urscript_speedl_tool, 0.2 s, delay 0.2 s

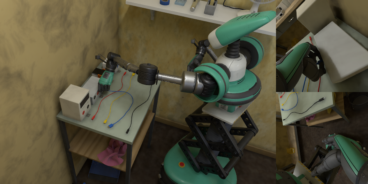R 425 978 1252, 7 25 -97, -62 77 15, 96, tips 15 -12 123, 21 106 124, 4 106 125, -13 107 122, -28 104 102. L -155 1064 1153, -5 100 2, 38 0 92, 0, tips 15 -36 106, 18 -58 108, 7 -45 63, -10 -43 56, -22 -42 51. Base. Camera 1901, 4 68 73, 100 -6 0

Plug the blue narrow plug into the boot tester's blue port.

speedl(in_tool([0.000, 0.000, 0.000, 0.00, 0.00, 0.00]), a=5) # right
rq_move(0) # right
set_thumb([0.000, 0.000, 0.000]) # right
set_index([0.000, 0.000, 0.000]) # right
set_middle([0.000, 0.000, 0.000]) # right
set_ring([0.000, 0.000, 0.000]) # right
set_little([0.000, 0.000, 0.000]) # right
speedl(in_tool([0.000, 0.000, 0.000, 0.00, 0.00, 0.00]), a=5) # left
rq_move(243) # left
set_thumb([-0.001, 0.007, 0.001]) # left
set_index([-0.002, -0.011, -0.002]) # left
set_middle([0.000, 0.000, 0.000]) # left
set_ring([0.000, 0.000, 0.000]) # left
set_little([0.000, 0.000, 0.000]) # left
set_base([0.000, 0.000, 0.00])
